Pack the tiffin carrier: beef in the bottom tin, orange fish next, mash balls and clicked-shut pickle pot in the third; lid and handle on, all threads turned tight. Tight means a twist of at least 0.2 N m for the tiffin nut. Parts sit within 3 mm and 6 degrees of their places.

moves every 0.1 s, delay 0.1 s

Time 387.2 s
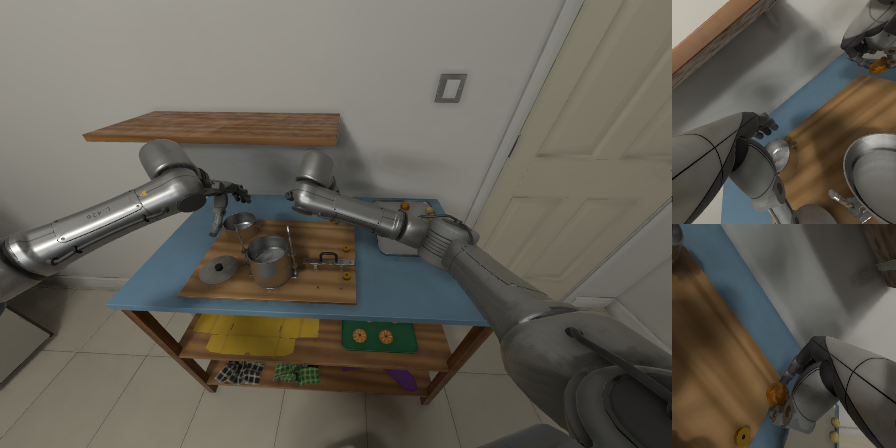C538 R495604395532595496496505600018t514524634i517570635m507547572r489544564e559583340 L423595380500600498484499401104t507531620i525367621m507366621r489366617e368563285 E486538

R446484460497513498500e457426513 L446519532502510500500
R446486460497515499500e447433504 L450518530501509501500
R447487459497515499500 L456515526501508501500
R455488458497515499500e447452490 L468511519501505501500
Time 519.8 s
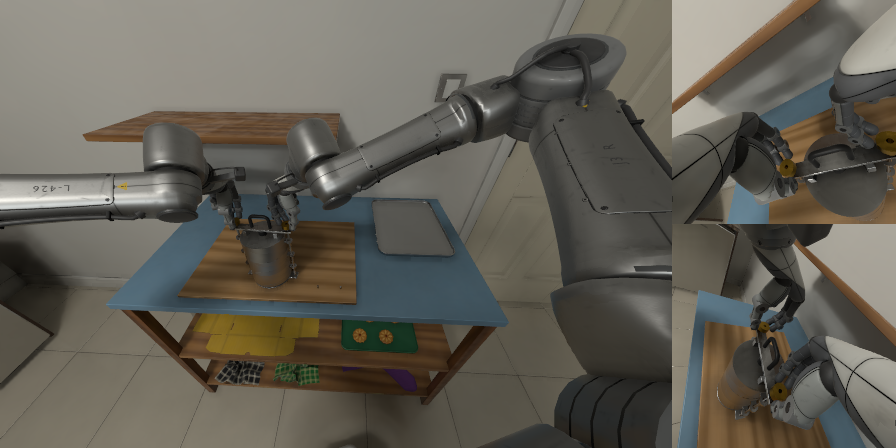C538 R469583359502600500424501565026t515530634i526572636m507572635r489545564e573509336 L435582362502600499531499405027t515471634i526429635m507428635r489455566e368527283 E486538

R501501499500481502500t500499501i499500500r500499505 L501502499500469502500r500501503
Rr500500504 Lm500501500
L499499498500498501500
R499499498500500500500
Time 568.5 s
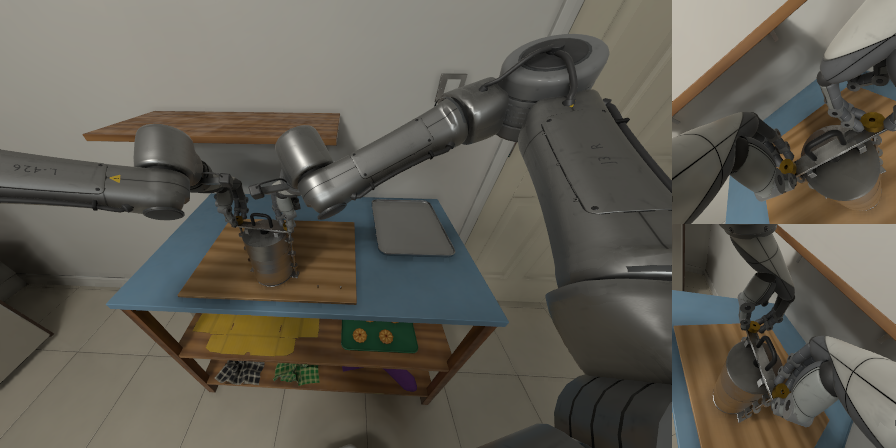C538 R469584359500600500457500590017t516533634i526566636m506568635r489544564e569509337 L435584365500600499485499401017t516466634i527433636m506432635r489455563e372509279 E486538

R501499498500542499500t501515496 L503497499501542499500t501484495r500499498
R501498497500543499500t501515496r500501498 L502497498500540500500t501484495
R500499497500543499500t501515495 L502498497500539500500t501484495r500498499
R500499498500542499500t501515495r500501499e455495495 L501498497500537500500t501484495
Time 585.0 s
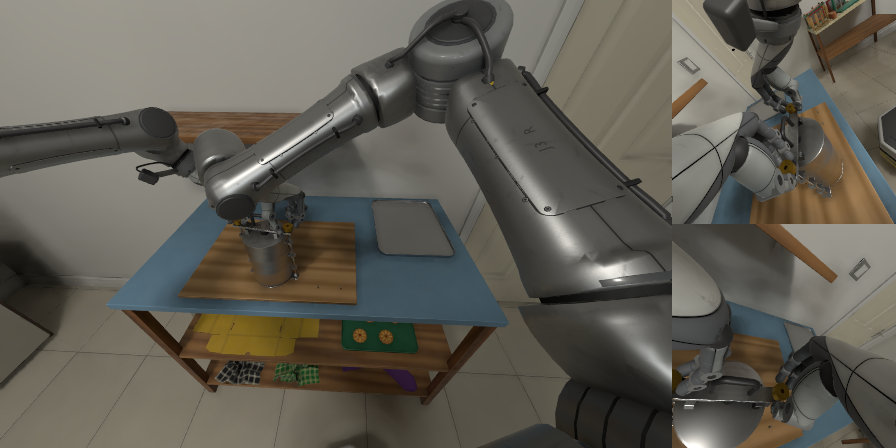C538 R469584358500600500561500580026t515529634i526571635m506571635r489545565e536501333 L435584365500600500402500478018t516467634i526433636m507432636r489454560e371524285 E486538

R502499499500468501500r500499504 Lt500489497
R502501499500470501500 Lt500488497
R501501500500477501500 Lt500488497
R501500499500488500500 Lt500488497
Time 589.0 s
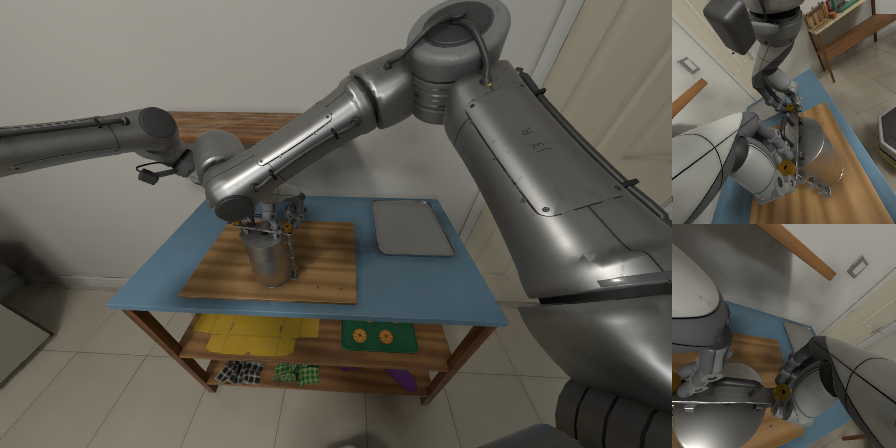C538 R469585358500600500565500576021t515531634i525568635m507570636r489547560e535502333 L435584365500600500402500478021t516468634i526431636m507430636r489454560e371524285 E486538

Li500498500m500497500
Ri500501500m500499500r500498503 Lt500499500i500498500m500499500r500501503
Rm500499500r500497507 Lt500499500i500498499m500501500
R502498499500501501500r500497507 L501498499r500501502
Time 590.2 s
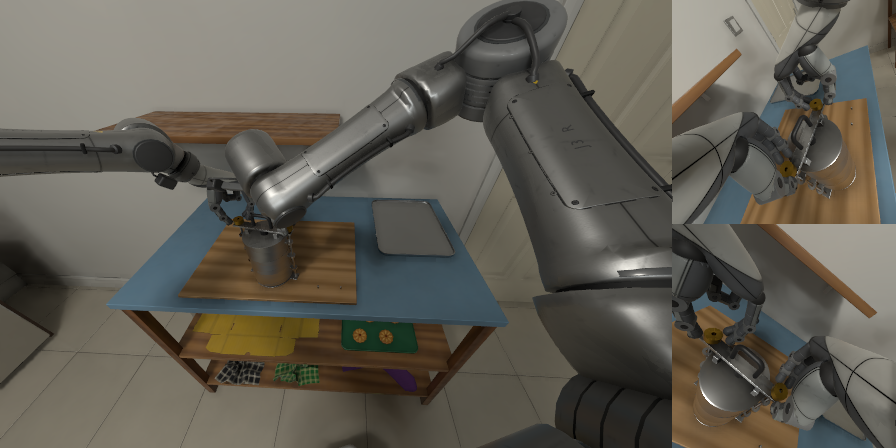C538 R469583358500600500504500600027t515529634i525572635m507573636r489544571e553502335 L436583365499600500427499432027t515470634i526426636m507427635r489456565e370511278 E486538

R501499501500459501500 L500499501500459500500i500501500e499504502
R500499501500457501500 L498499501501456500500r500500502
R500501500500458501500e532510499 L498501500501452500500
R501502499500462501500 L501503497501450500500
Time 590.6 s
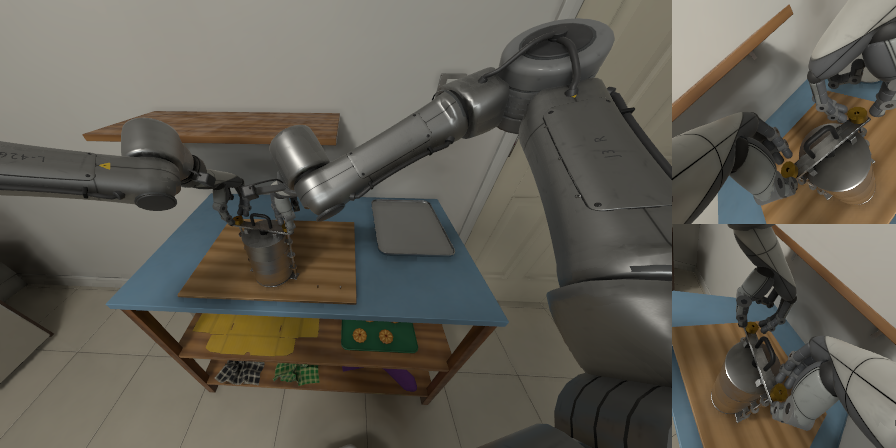C538 R469583358500600500455500589027t515529634i525572635m507573636r489544571e569507336 L436582366500600499469499405027t515471634i526427635m507427635r489457570e371508277 E486538

R502501499500475501500 L502503497501464501500
R502500500500489501500 L502501498501484501500
hold
hold
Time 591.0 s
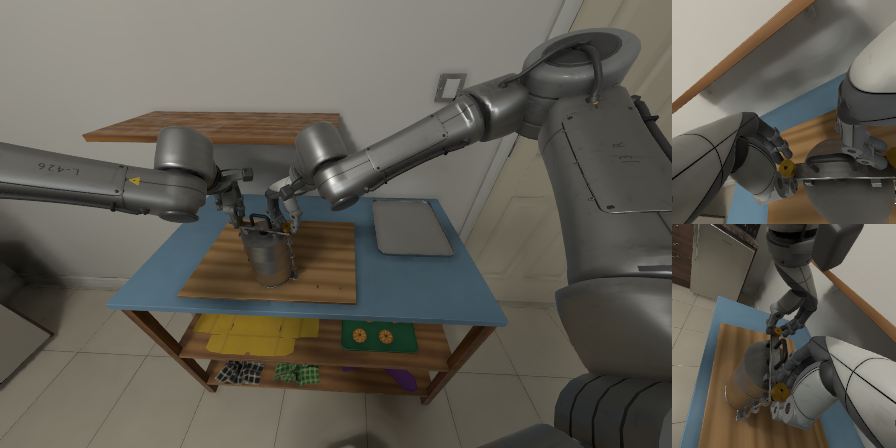C538 R469584358500600501420499560027t515529634i525572635m507573636r489544571e575508335 L435584365500600500526500403027t515471634i526428636m507427635r489456571e376508283 E486538

hold
hold
R501499499m500498499 L500500499i500501500m500501500
R500498498499500500500t500503501i500497501m500495500 L500502499t501496500i500505500m500505500
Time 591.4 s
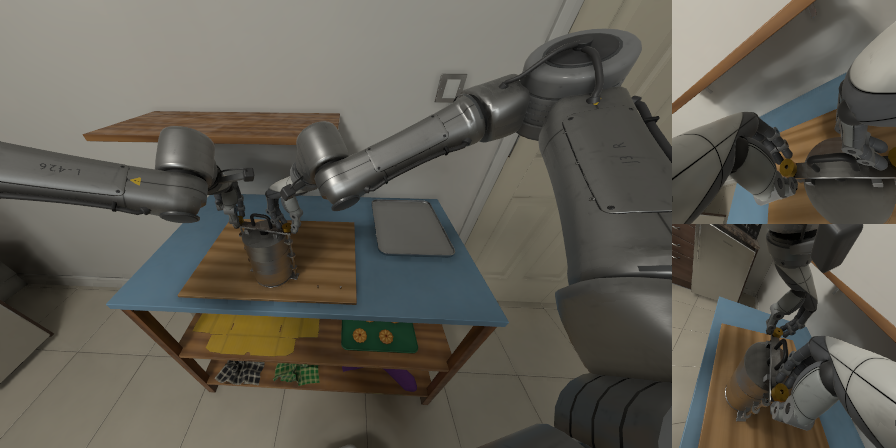C538 R469584358499600500420499560027t515529634i525572635m507573636r489544571e576508335 L435584365500600500526500403027t515471634i526428636m507427635r489456571e377507283 E486538

R499499498i500496501m500495500 L500502499499500500500t501493500i500505500
R499500498t501504500i500495500m500495500 Li500506500m500505500
Ri500498500m500499500 Lt500501500i500502499m500502499
Rt501508497i500496498m500496498r500500499 Lt501486495i498508497m499508496r500500499
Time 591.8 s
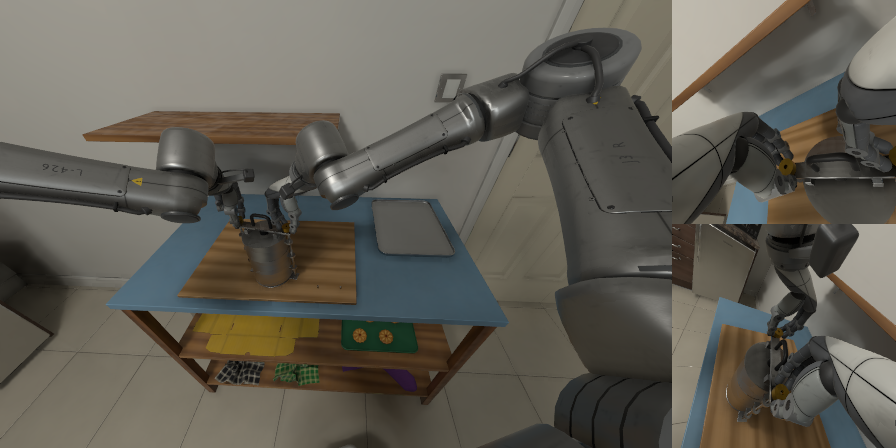C538 R469584358500600499420500560021t515531635i525568636m506568636r489544571e575508335 L435584365500600500526500403020t516468635i526432636m507430636r489456571e377508283 E486538

Rt501514496i499493498m500493497r500500497 Lt503470488i497515494m499515493r500500497
Rt501517495i499491497m500491496 L500498498500502500500t505460481i497520492m499521490
Rt501519494i498491497m500490496r500500497 L500498499500515500500t504462482m499521490r500500497
Rt501519494i498491497r500500497 L500497500500530500500t504462482i497520492r500500497
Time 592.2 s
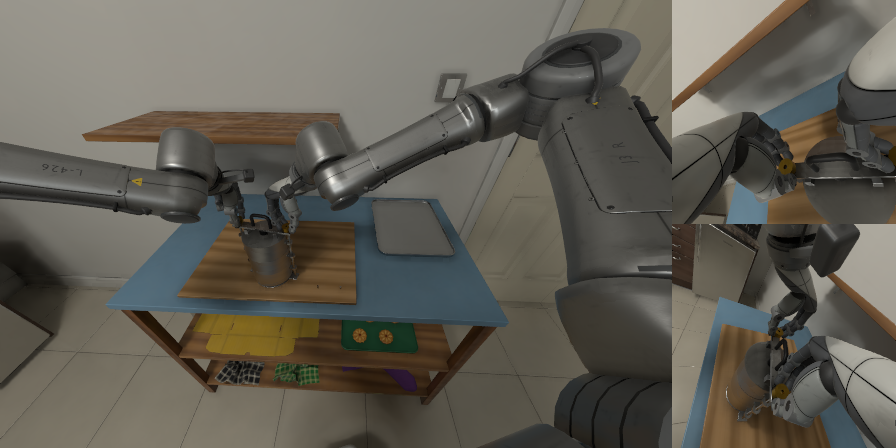C538 R469584358500600499420500560018t516533634i526567635m507568635r489544569e575508335 L435585365500600499525500403018t516466634i526433635m507431635r489456569e377508283 E486538

Rt501518494r500500497 L500497500500538500500t504463482r500500497e485504485
Rt501518494r500500497 L500497500500539499500t504463482r500500497
Rt501517495m500491497r500501497 L500497499500539499500t504463482r500499497
Rt501517495r500501497 L500498499500537499500t504463482r500499497
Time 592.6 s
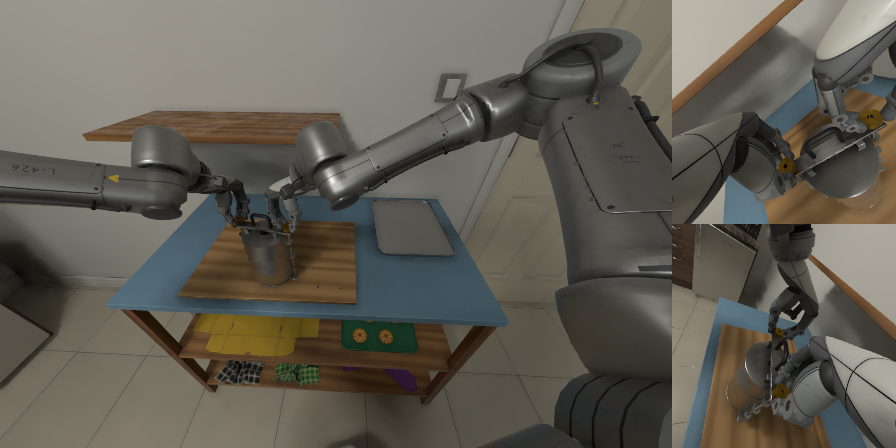C538 R469584358500600499420500560017t516533634i525566635m507567635r489544566e576508335 L435585365499600499485499401016t516465633i527433635m507433635r489456565e371509278 E486538

Rt501517495i499492497r500501497 L500498498501524500500t504464483r500499497e501497500
Rt501516495m499492496r500501498 Lt504464483i495521492m499518491r500499498
Rt501516496i499493498m499493497r500501498 L501499498500502500500t504464483r500499498
Rt501515496r500501499 L501499498t504464483r500499499
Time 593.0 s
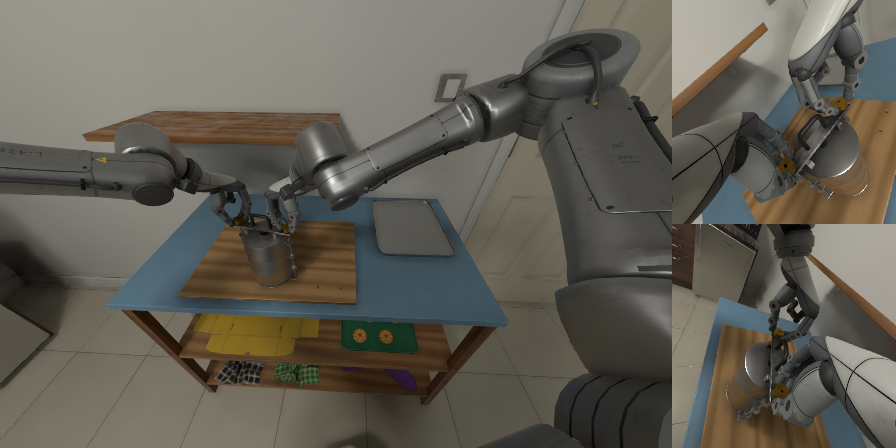C538 R469584357500600499420500560018t516533634i525566635m507567635r489545562e575508335 L435585365500600500446500416016t516465633i527432635m507433635r489455562e370508276 E486538

Rt501515496r500501499 Lt504465483r500499499
Rt501515496 Lt504465484
Rt500514496i499493498 Lt503473489i497517494m499514494
Rt500513496 Lt501490497i499506498m500505498
Rt500515495 Lt500501500i500499500m501500500
Rt500513496i499494498m500494497 Lm500499500
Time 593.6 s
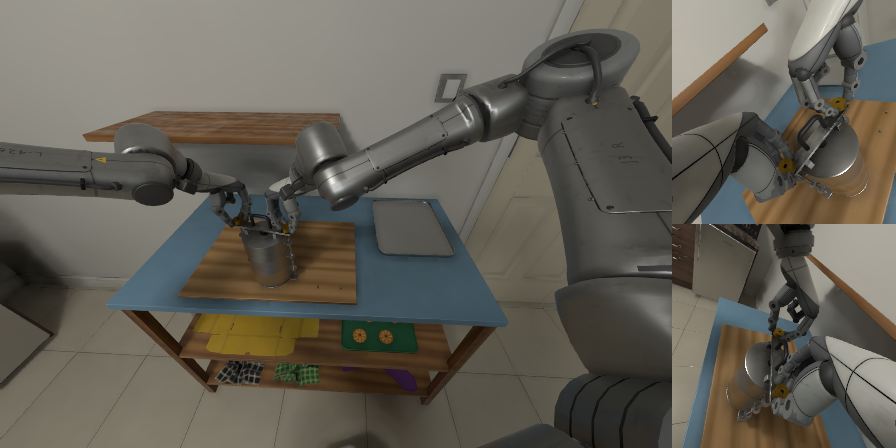C538 R469584357500600499420500560018t516533634i526567635m506567635r489546560e575508335 L435585365500600500446500416017t516465633i526432636m507432635r489454560e370509276 E486538

Rt500513496 Lt500501500i500499500
Rt500513496 Li500499500m500500499
Rt500514496i499493498m500493497 Lt500502500i500497500m500498500
Rt500514496 Lt499503500i500496500m500497500
Rt500515496 Li500498500m500497500
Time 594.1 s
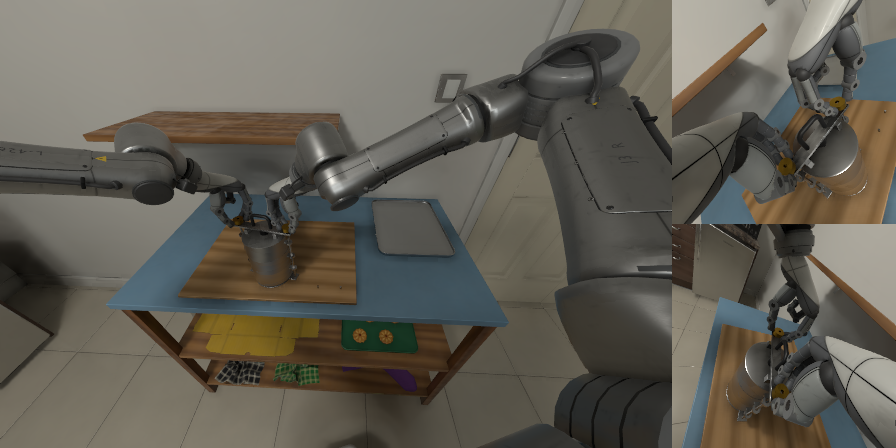C538 R469584358500600499420500560018t516533634i526567635m506567635r489546560e575508335 L435585365500600500446500416023t516468634i527428636m507429635r489454560e370509276 E486538

Rt500515496
Rt500515496 Lt500501500i499501500m500501500r500502505
Rt500514496 L501498499m500501500r500503507
Rt500514496 L501497499r500503507
Rt500514496 L502495500500494500500r500501506
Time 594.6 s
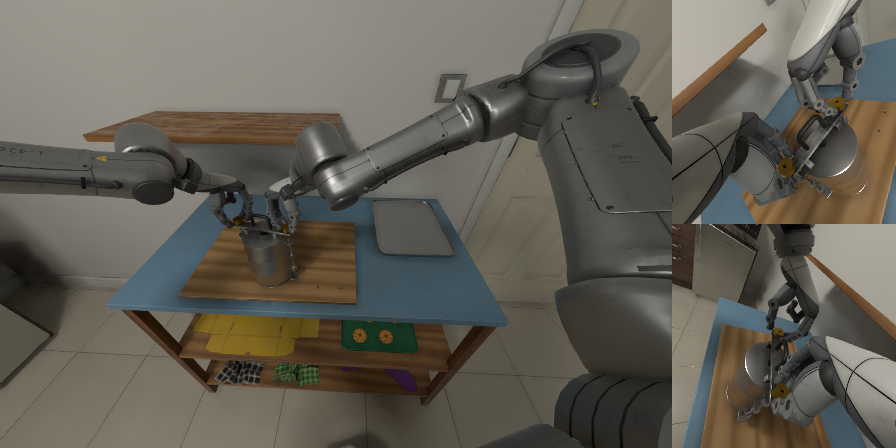C538 R469584358500600499420500560018t516533634i526567635m507567635r489546560e575508335 L435585365500600500446499416026t515470634i526427636m507428635r489456564e370509276 E486538

Rt500514496 L502495500500485500500r500500504
Rt500514496m500493498 L502496500500473500500r500500503
Rt500513496 L501498500500463500500
Rt500513496 L501501499500458500500r500500501
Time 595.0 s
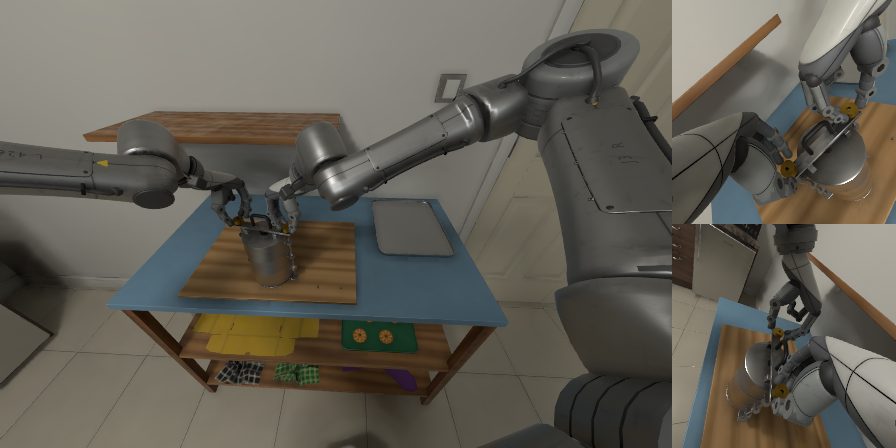C538 R469584358500600499420500560018t516533634i526567635m507567635r489546560e575508335 L435583365500600499464499407026t515470634i526427636m507428635r489457570e371507276 E486538

Rt500513496 L502503498501460500500e516498517
Rt500513496i498494498 L502502498501475501500
Rt500513496m500494497
Rt500512496
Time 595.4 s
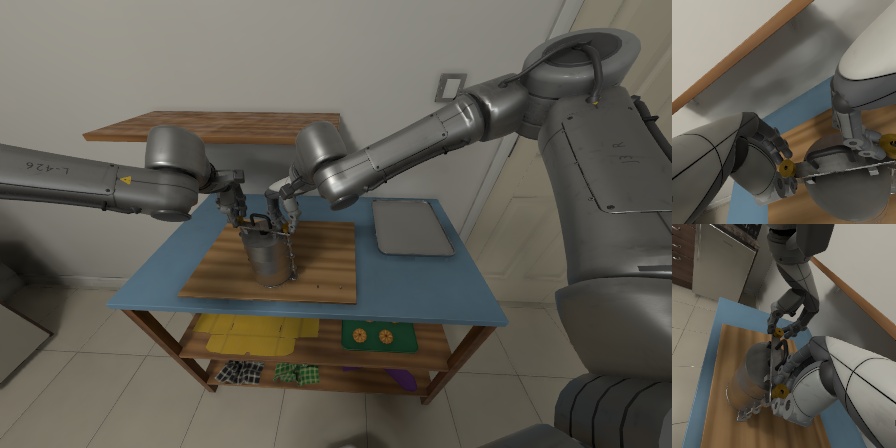C538 R469584358500600499420500560018t516533634i526566635m507567635r489546560e575508335 L436584365501600500512500401026t515470634i526427636m507428635r489457571e376506281 E486538

Rt500514496i499492498m500492497 L500499499500500500500
Rt500514496i499493498m500493497 L500499499
Rt500516496i499492498m500492497
Rt500515496
Rt500515496
Rt500514496i499493498 L501500499t500499501i500505500m500504500
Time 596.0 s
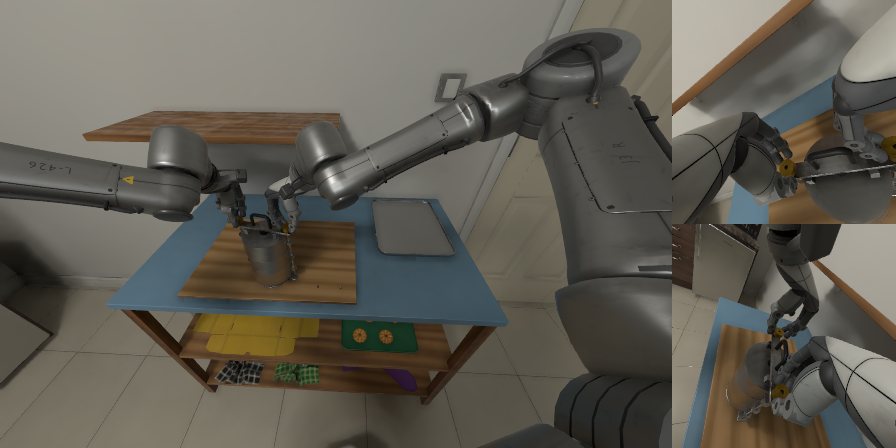C538 R469584358500600499420500560018t516533634i526567636m507567635r489546560e575508335 L435584365500600500515500401026t515470634i526427636m507428635r489457571e376506281 E486538

Rt500513496m499493497 L501501499t501495501i500506500m500505500
Rt500512497i499494498 L501502499t501492501i500506500m500505500
Rt500512497m499494498 Lt501495500i500502500m500500499
Rt500512497m500494498 Lt501493497i499505498m500504498
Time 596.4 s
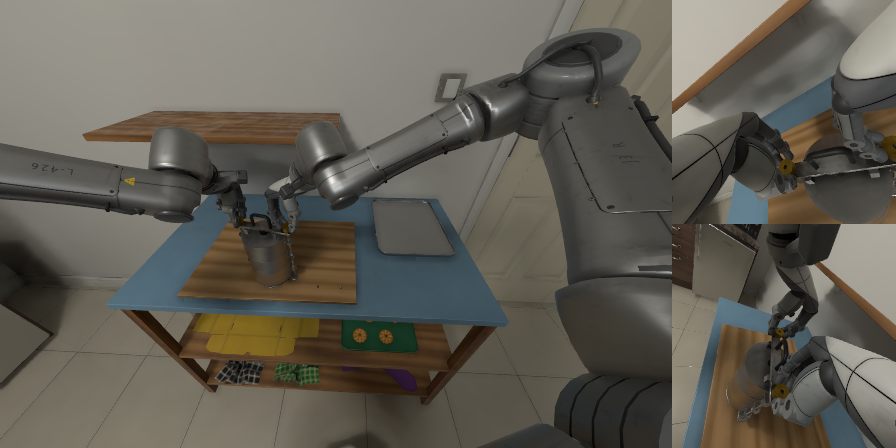C538 R469584358500600499420500560018t516533634i526567635m506567635r489546560e575508335 L435584365500600500515500401020t516467635i526432636m507431636r489457571e376507282 E486538

Rt500512497 Lt502478491i498513495m499512495r500499497
Rt500511497 Lt504466484i497520492m499519492r500500497
Rt500511497 Lt505461482i496521492m499521491r500500497
Rt500511497 L500499499500504500500t505461481i496520492r500500497
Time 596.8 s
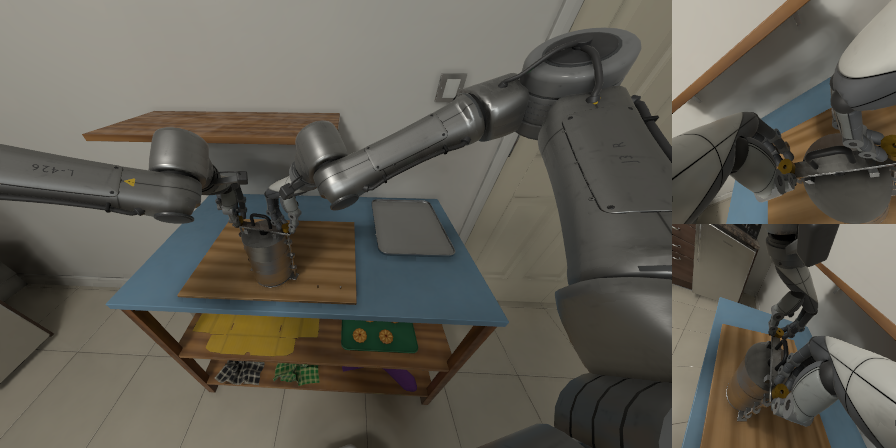C538 R469584358500600499420500560018t516533634i526567635m507568635r489546560e575508335 L436584365500600500515500401017t516466634i526434635m507431635r489456569e376507282 E486538

Rt500511497i499495498 L500499499499511500500t505461481m499521490r500500497
Rt500511497 L500499499499516500500t505461481r500500497
Rt500511497 L500499499500517500500t504462481r500499497
Rt500512496i499494498 L500498499500518499500t504463482m500518491r500499497
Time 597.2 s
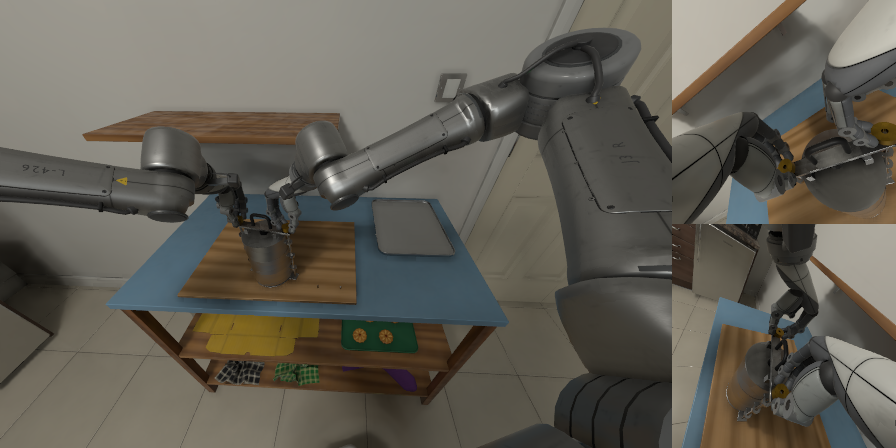C538 R469584358500600499420500560018t516533634i526567635m507568635r489546560e575508335 L435584365499600500499500400016t516465634i525434635m506433635r489456565e374508280 E486538

Rt500513496 L500498499500519499500t504463483m500517492r500499497
Rt500513496m500493497 L500498499500519500500t504464484i497519493r500499497e498498496
Rt500514496i498493498 L501498499500518500500t503465484
Rt500515496 L501499499500519500500t503466485m499516493r500499499
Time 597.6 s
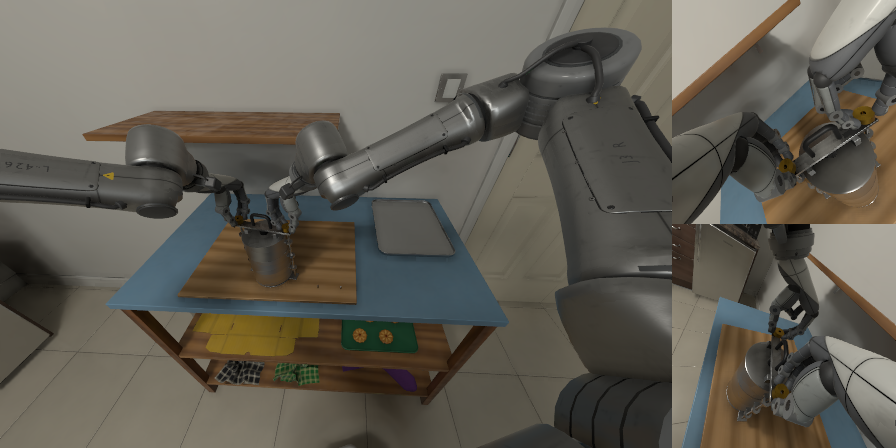C538 R469584358500600499420500560018t516533634i526567635m507567635r489546560e576508335 L435584365500600500476500403016t516465634i525433636m507433635r489455562e372508277 E486538

Rt500515496m500493497 L502499498500519500500t503467485m499515493r500499499
Rt500517495i499493498m500492497 L503499498500515500500t503468486i497520492m499512494
Rt501519494i499492498 L503499498500508500500t502469487m499510495
Rt501522493i499491497m499491496 Lt502469487
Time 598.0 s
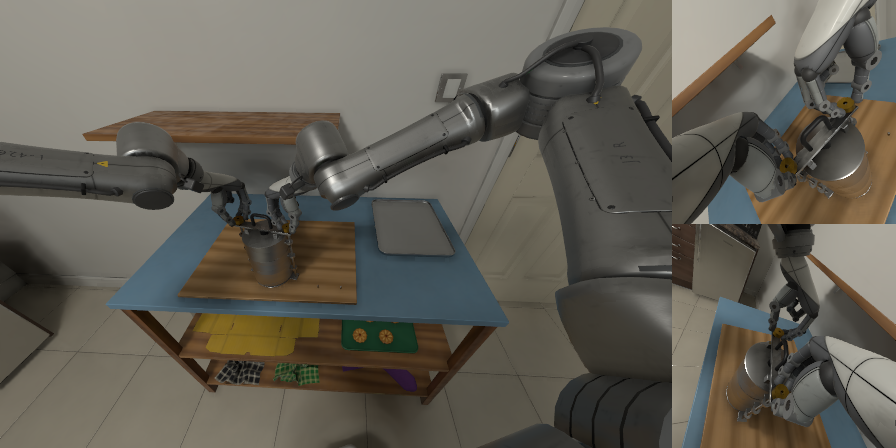C538 R469584357500600499420500560018t516532634i525566635m507567635r489546560e576508335 L435584365500600500452500412015t516465634i525431636m506436634r489454560e371507276 E486538

Rt501522492 Lt502469487
Rt501521493 Lt502469486
Rt501520493i498492497 Lt502468486
Rt501520493 Lt502468486i497521492
Rt501520493 L501499499t502468486m501510495
Rt501520493 Lt502468486i497522492
Rt500520493 Lt501468486
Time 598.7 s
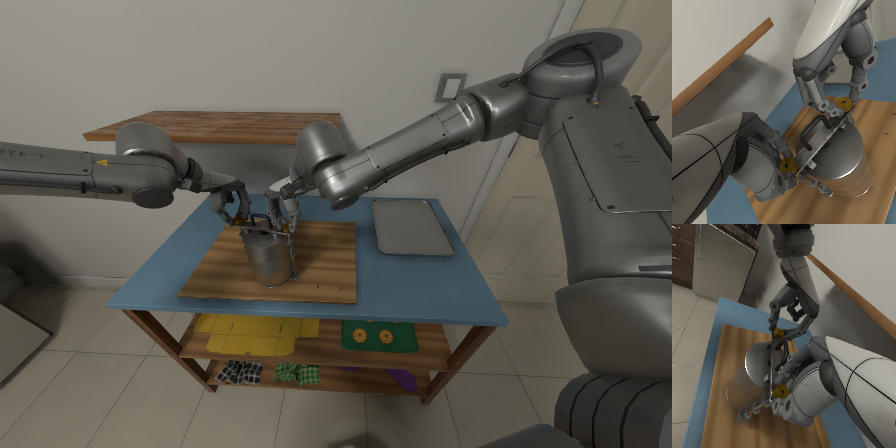C538 R469584358500600499420500560017t516533634i525566635m506567635r489546560e576508335 L435584366500600500452500413015t516465634i525431636m506436634r489454560e371507276 E486538

Rt500520493 Lt501468486
Rt500521493 Lt501471488i498520493m500509496
Rt501523492i498490497m500490496 Lt500486496i499509498m500504499
Rt501523492 Lt500501500i499500500m499500500
Rt501523492 Li499499500m500499500
Rt501523492
Rt500522493 Lt500500499i500499500m501499500
Rt500522493 Lt500501500i500498500m500498500
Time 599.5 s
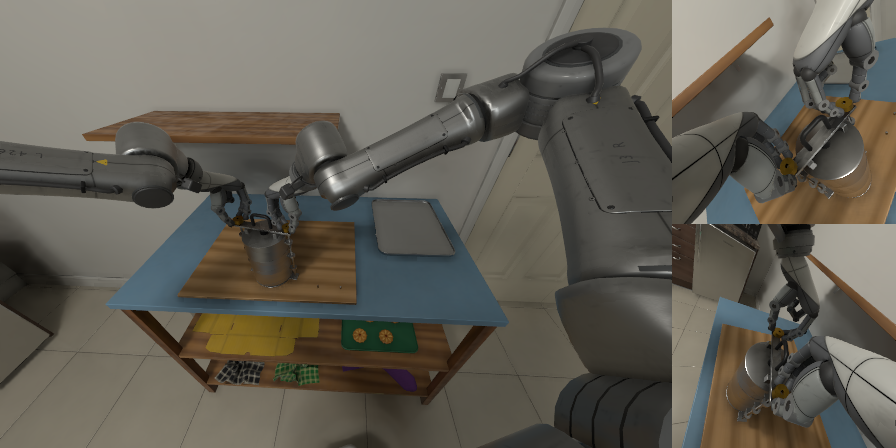C538 R469584358500600499420500560017t516533634i525566635m507567635r489546560e575508335 L435584366500600500451500413019t516467634i525429636m506434635r489454560e371507276 E486538

Rt500521493i499491497m500491496 Lt499503499i500496499m500496499
Rt500517495i499493498m500493498 Lt499503500m500496499
Rt499514496i499495498m500494498 Li500499500m500497499
Rt499514496 Lm500499500r500501503
Rt499513496 L501498499i500502500m500499501r500502506
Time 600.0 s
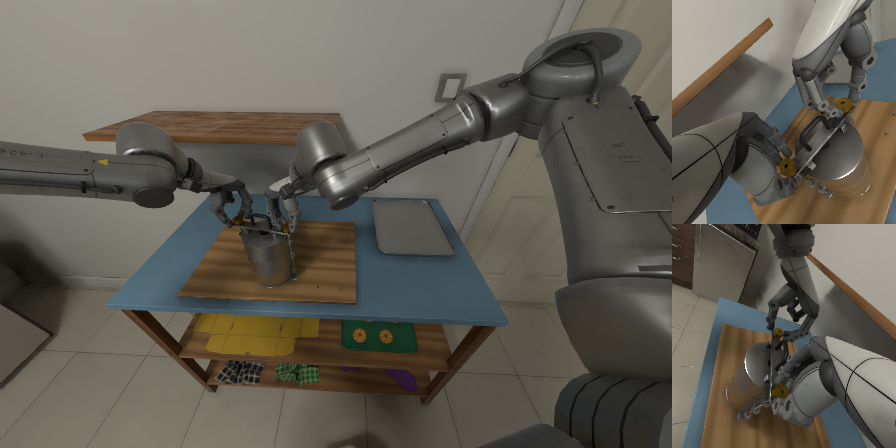C538 R469584358500600499420500560018t516533634i526566635m507567635r489546560e575508335 L435584365500600500451500413026t515470633i525425635m506430634r489454560e371507276 E486538

Rt499514496 L502497498500501500500r500502508
Rt499515495i499494498 L503496498500498500500r500502507
Rt499516495 L502496498500492500500r500501505
Rt499516495i499493498m500493497 L501497499500483500500m501499501
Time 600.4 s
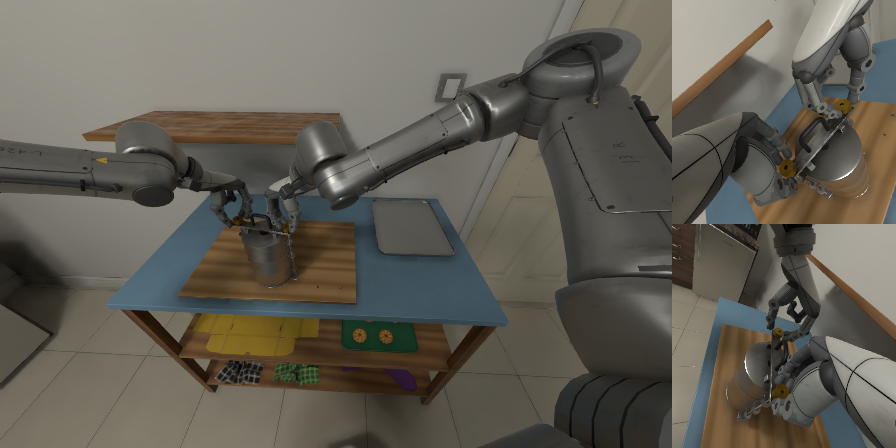C538 R469584358500600499420500560018t516533634i525566635m507567635r489546560e575508335 L435584365500600500451500413027t515471634i525427636m506429635r489456567e371507276 E486538

Rt499517495 L501498499500475500500r500500502
Rt499517495 L501500499500471500500
Rt499517495 L502501498500471500500
Rt499516495 L501501498501479500500e509499510
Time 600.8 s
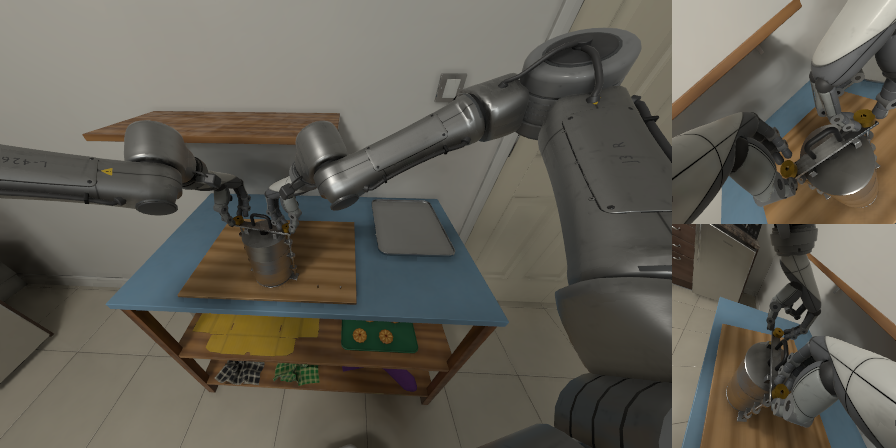C538 R469584358500600499420500560018t516533634i525566635m507567635r489546560e575508335 L436583365500600499482499402028t515471634i525427636m507427636r489457571e372507277 E486538

Rt499516495
Rt499516495 L501499499500498500500
Rt499516495
Rt499516495
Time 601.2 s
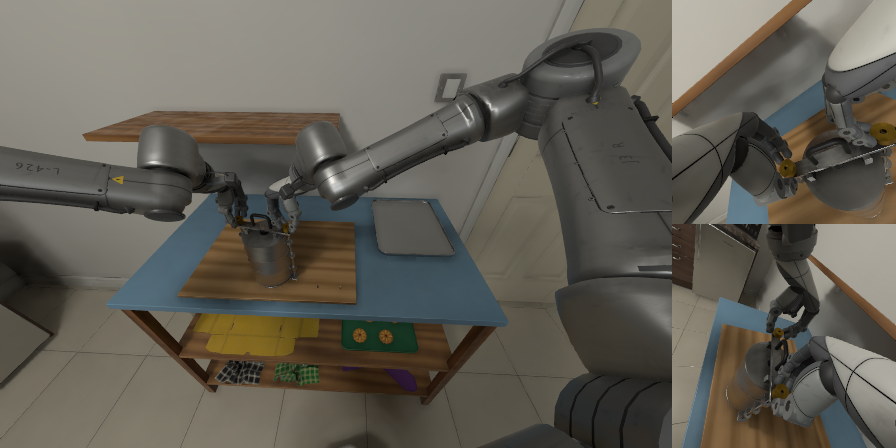C538 R469584358500600499420500560018t516533634i526566635m507567635r489546560e575508335 L436583365500600500501500400028t515471634i525427636m507427636r489457571e374506279 E486538

Rt499516495
Rt499516495 Lt500501501i500501500m500501500
Rt499516495 L500501499t500498501i500505500m500505500
Rt499516495 L500502499t501494501m500506500
Rt499516495 L500502499t501494500i500505500m500506500
Rt499516495 Lt501494500i500501500m500500499
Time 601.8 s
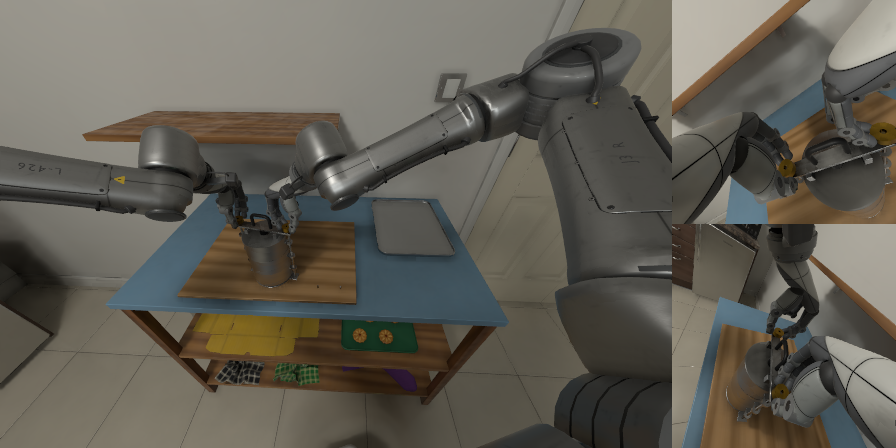C538 R469584358500600499420500560018t516533634i526566635m507567635r489546560e575508335 L436584365500600500500500400025t515471635i525430636m507430636r489457571e374507279 E486538

Rt499516495 Lt500495498i500502499m499503498
Rt499516495 Lt502480493i499510496m499511495r500500498
Rt499516495m499492497 Lt504467486i498518494m499519492r500500497
Rt499516495 Lt505461481i497521492m499522490r500500497
Rt499516495 L500499499500506501500t503469487i497515495m499517493r500500497
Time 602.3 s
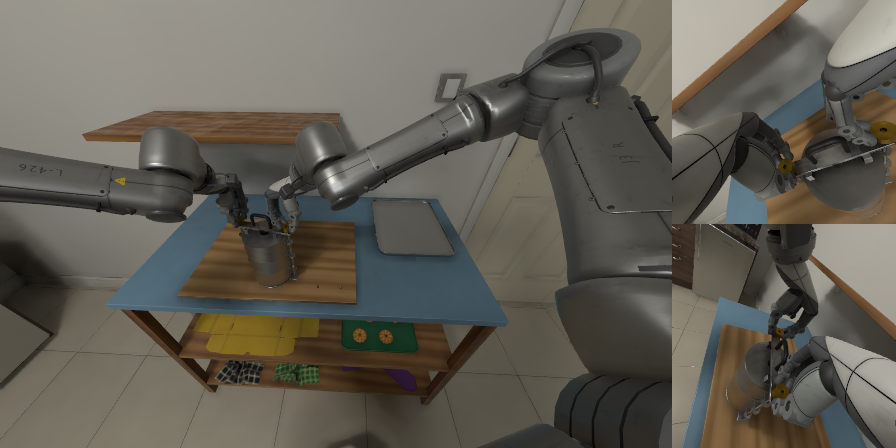C538 R469584358500600499420500560018t516533634i526566635m507567635r489546560e575508335 L436584365500600500500500400017t516465634i526433635m507432635r489457570e374507279 E486538

Rt499516495 L501499499500514501500t503472489i497513496m499515494r500500497
Rt499516495 L501499499500519500500t503472489i497513495r500500497
Rt499516495 L500499499500521500500t503471489i497514495r500500497
Rt499517495 L500499499501521500500t503468487i497516494m499517493r500499497
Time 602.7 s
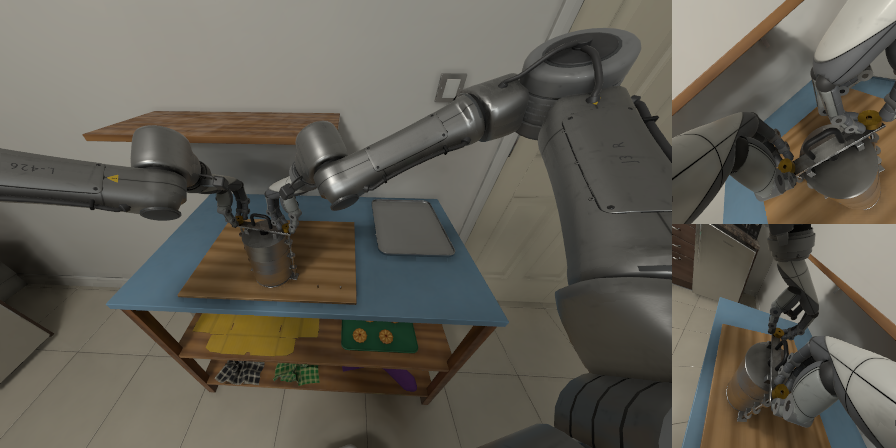C538 R469584358500600499420500560018t516533634i525566635m506567635r489546560e575508335 L436584365499600500481499402016t516465634i526433635m506433635r489457566e372507278 E486538

Rt499520494i499492498m500491496 L501499500501521500500t504465484i497519493m499517492r500499497
Rt499520493 L501499499500521499500t504464483i498520492m500517492r500499497e503496500
Rt499517495i499494498m500493497 L502499499499521499500t504464483r500499498
Rt499519494i499494498m500492497 L503499498500515500500t503465484i497521492m501514493
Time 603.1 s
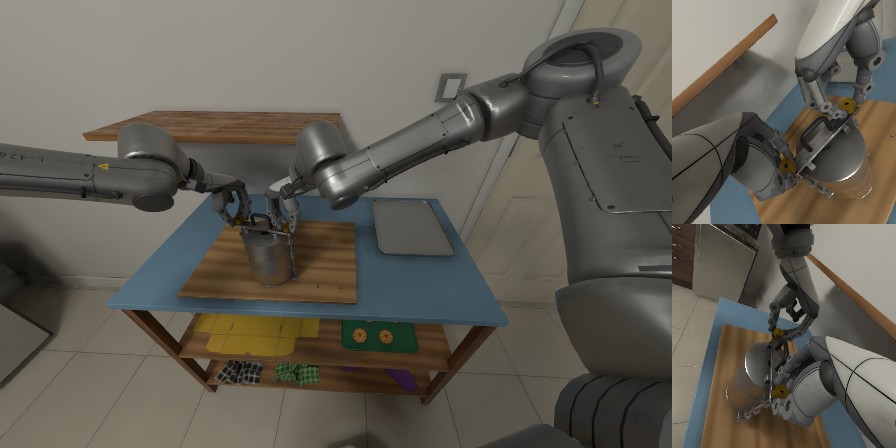C538 R469583358500600499420500560017t516532634i526565635m507566635r489546560e576508335 L435584365500600500453500412015t516465634i526432635m506435635r489455562e371507276 E486538

Rt500521493i499493497 Lt503466484r500498499
Rt500522492m500491496 L503499497t503466485i495520493m500513494
Rt500522493 Lt503467486i495519493m499512494
Rt500522493 Lt503468487i496519493
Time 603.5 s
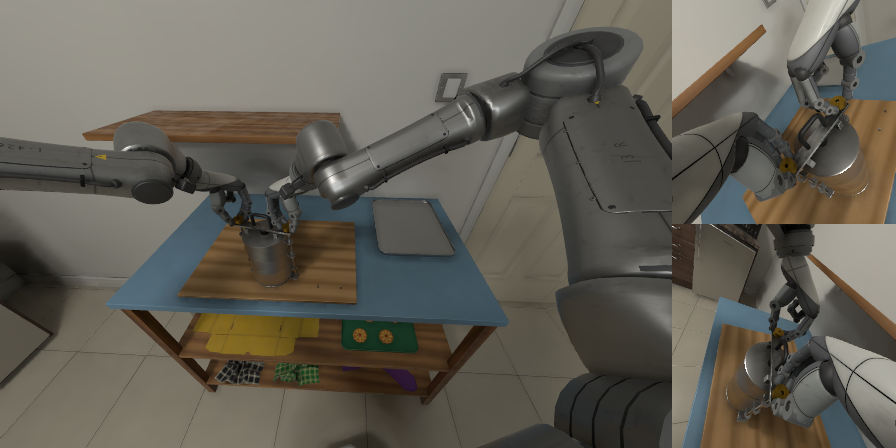C538 R469583357500600499420500560017t516533634i526565635m507566635r489546560e576508335 L435584365500600501445500417015t516465634i527432636m507435635r489453560e372506276 E486538

Rt500522493i498492498 Lt502469487m500512495
Rt500522493 L501499499500500500500t502470487i497519493m501511495
Rt500522493 Lt502470487
Rt500522492 Lt502470488
Rt500522492 Lt502470488
Rt500522492 Lt502470488
Rt500522493 L501499499500500500500t502470487
Rt500522493 Lt502470487
Rt500522493 Lt502470487
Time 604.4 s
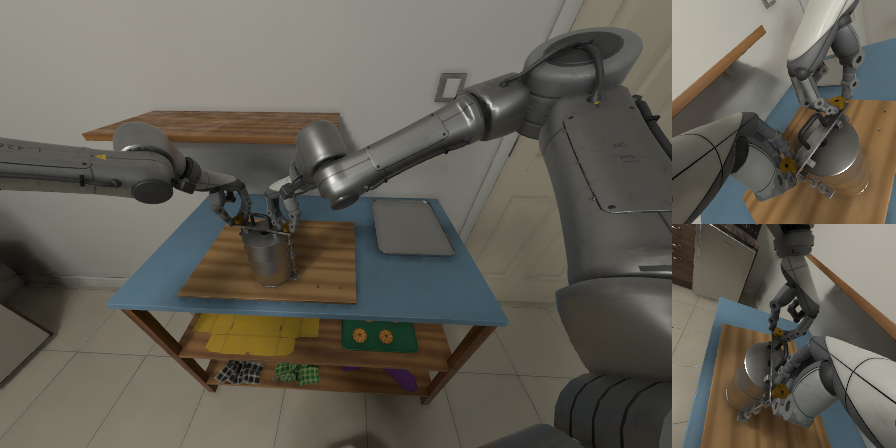C538 R469583358500600499420500560017t516533634i526566635m507567635r489546560e576508335 L435584366500600501444501417015t516465634i527432636m507435635r489453560e371506276 E486538

Rt500522493 Lt502470487
Rt499521493 Lt501481494i497512496m500507497
Rt499520493i499493497m499492496 Lt500497499i499502499m500501499
Rt499519494i499493498m499492497 Lt500501500i500499500m500499500
Rt499519494
Rt499520494 Lt500500499i500499500m500499500
Rt499520493 Lm500499500
Rt499519494 Lt500503500i500496500m500496500
Rt499519494 Lt499504500i499496500m500494500r500502504
